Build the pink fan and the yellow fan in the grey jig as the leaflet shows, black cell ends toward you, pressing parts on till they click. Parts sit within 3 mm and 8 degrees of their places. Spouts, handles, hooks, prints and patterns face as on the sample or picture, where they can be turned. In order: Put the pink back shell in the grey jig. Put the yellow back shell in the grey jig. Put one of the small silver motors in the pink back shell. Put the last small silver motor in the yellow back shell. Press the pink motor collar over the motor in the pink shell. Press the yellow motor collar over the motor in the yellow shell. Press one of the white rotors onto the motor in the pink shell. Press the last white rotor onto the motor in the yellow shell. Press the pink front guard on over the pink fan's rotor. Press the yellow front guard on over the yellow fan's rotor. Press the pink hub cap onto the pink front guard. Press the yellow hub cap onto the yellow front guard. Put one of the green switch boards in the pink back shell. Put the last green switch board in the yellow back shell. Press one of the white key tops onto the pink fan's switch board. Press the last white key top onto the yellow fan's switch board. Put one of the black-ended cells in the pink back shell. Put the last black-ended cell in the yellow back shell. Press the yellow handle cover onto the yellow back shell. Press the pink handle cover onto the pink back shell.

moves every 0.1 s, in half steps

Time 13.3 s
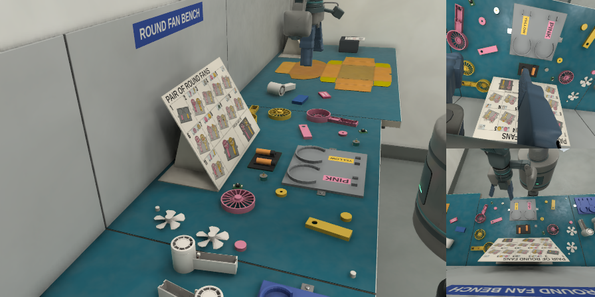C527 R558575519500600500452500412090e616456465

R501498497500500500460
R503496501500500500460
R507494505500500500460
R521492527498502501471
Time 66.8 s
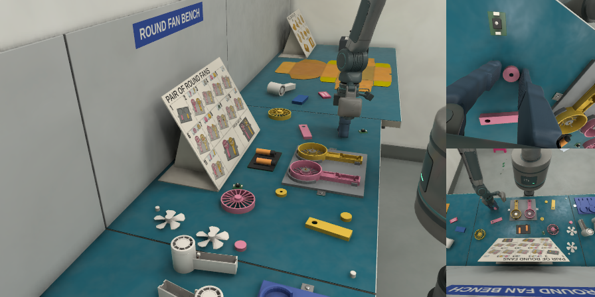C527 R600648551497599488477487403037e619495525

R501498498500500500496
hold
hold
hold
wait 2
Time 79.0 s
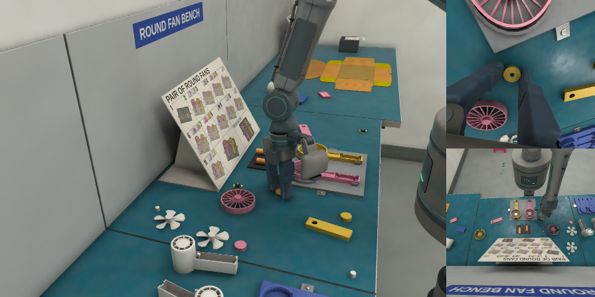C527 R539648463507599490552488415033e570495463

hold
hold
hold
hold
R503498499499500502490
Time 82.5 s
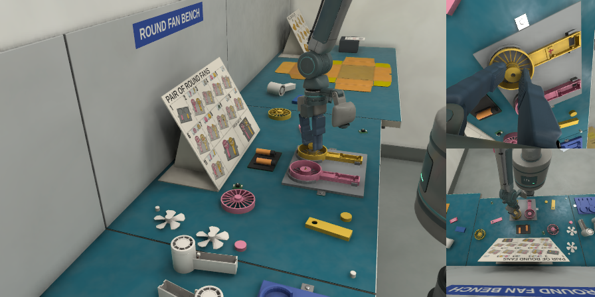C527 R569639512508599488548485414028e593486497

R501516498
R501512498
R501508498
R501506498
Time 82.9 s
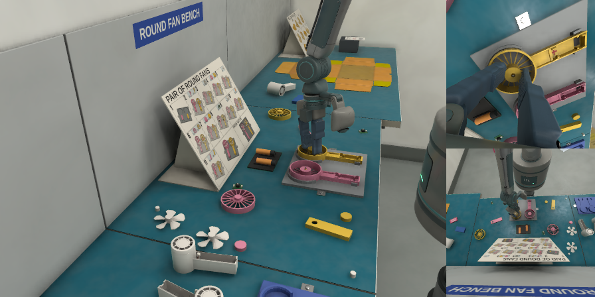C527 R569642512508599488548485414028e591489498

R501506498
R501508498
R501508498
R501512498
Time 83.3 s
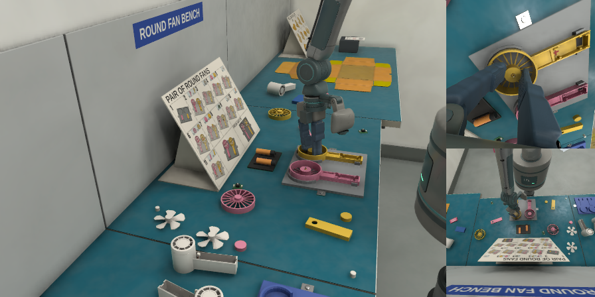C527 R569643512508599488548486413028e591490499

R501516498
R501520498
R503524499
hold
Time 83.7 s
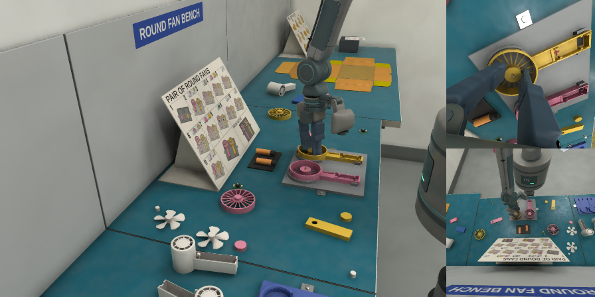C527 R569643512507599488548486413028e590490499

hold
R501512498
R501502498
R501500498
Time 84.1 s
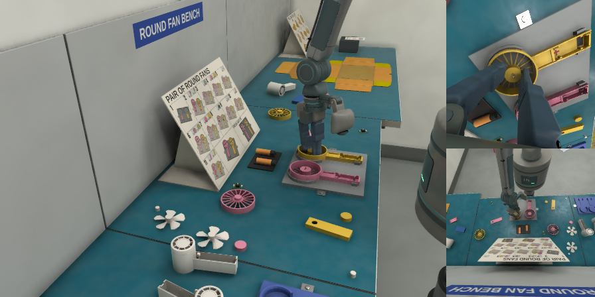C527 R569643512508599488548486413028e591490499

hold
hold
R504500498500500500510
R504500498500500500504
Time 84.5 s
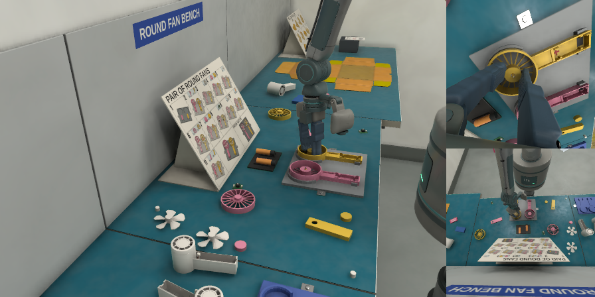C527 R569643512508599488548486413028e591490499

hold
hold
R500500500
R501490498
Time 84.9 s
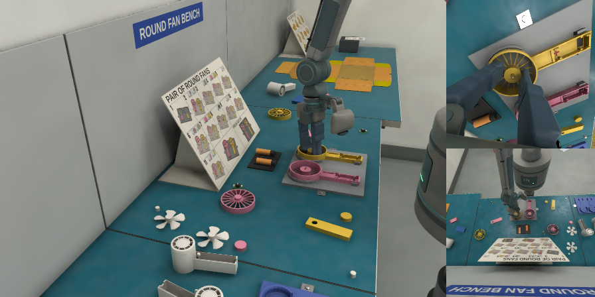C527 R569643512508599488548486414032e591490499

R501476498
R500462496
R485458478
R461462451498498499500
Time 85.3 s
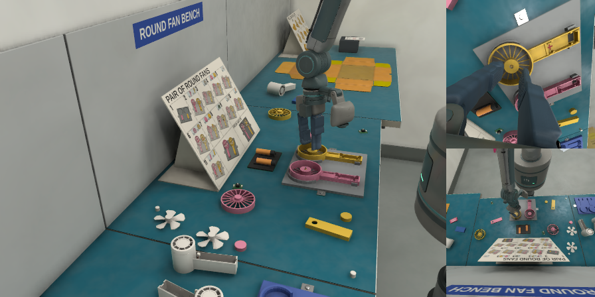C527 R567636509508599488548486414032e593485495

R440472427497498498489
R430480416
R430486413497498498500
R430488413
